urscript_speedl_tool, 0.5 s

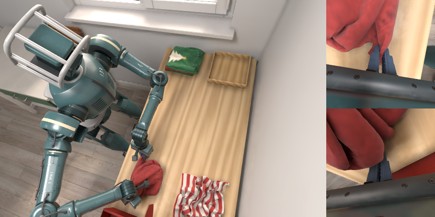R -306 1030 -9, -18 97 -18, 70 0 -71, 3. L -258 1028 206, -13 95 -28, -88 2 47, 8. Base. Camera 1045, -13 89 43, 99 14 0

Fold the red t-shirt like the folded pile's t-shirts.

speedl(in_tool([-0.002, -0.003, -0.078, -0.06, 0.11, 0.06]), a=5) # right
rq_move(251) # right
speedl(in_tool([-0.008, 0.002, -0.057, 0.10, -0.04, 0.00]), a=5) # left
rq_move(249) # left
set_base([0.000, 0.000, 0.000])
